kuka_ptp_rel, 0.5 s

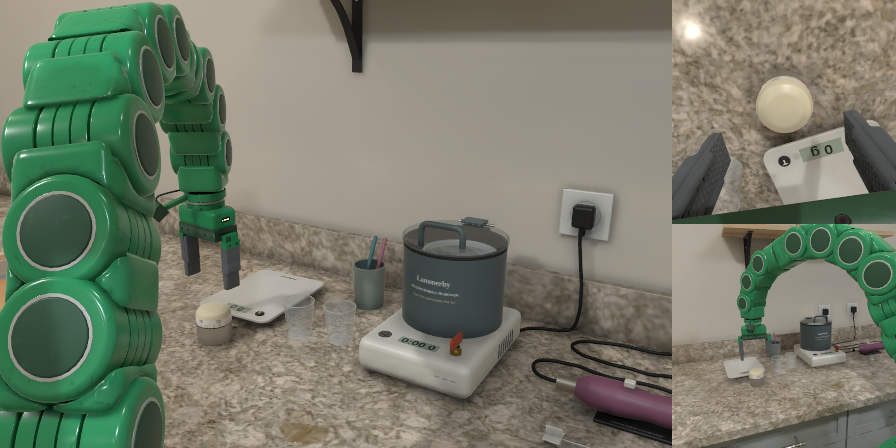R joints 60 9 -3 20 6 24 37, 387 -506 124, 0 0 -100, 99 -10 0, 94. Camera -352 209 521, 53 -80 -29, -83 -55 -1

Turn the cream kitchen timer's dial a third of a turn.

PTP_REL {A1 -0.74, A2 0.99, A3 0.09, A4 1.78, A5 0.04, A6 -3.28, A7 -0.05}
GRIP(78.5)
